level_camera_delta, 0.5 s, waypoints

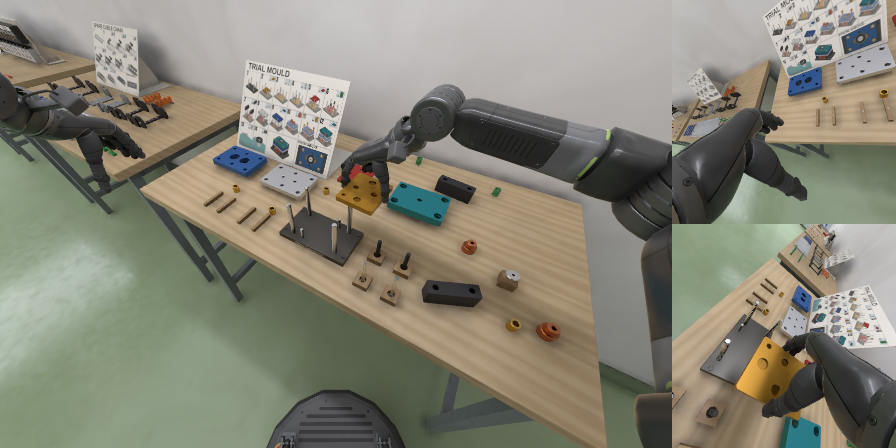R 68 369 440, 0 100 0, -83 0 56, 88, tips 16 -5 125, 24 98 125, 6 98 126, -10 42 56, -22 42 51. L -440 303 426, 0 100 0, 1 0 -100, 96, tips 15 12 123, 21 -106 124, 4 -106 125, -13 -107 122, -28 -104 102. Base. Head 0 46. Camera 526, 0 74 67, 100 0 0

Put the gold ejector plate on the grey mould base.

R400514494500499501486t501529502i499485501m500488500r500500500l501499501 L501499500500500499500 B500500500
